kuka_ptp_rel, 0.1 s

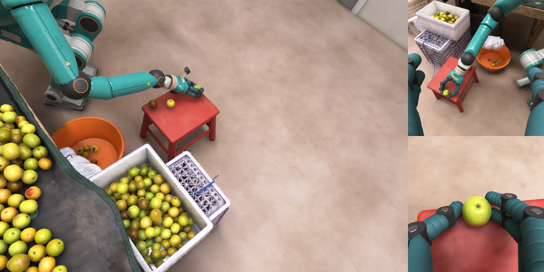R joints 61 40 -40 79 11 -20 110, 665 -119 280, 71 40 -57, 59 -79 18, 27, tips 0 -24 146, 12 19 147, -12 22 148. L joints 96 53 -16 96 -64 91 -138, 539 51 739, -27 -81 -52, -94 34 -5, 126, tips 0 75 145, 12 -74 147, -12 -74 147. Torso joints 109. Camera 625 -918 1241, 8 50 -86, 99 7 14

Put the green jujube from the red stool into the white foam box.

R: PTP_REL {A1 -1.08, A2 -0.91, A3 1.74, A4 0.95, A5 -1.52, A6 -0.92, A7 0.36}
R: GRIP(12.7)
R: SET_thumb({thumb_x 0.0, thumb_y 3.9, thumb_z -0.9})
R: SET_index({index_x 0.0, index_y -2.8, index_z -0.8})
R: SET_middle({middle_x 0.0, middle_y -3.2, middle_z -0.8})
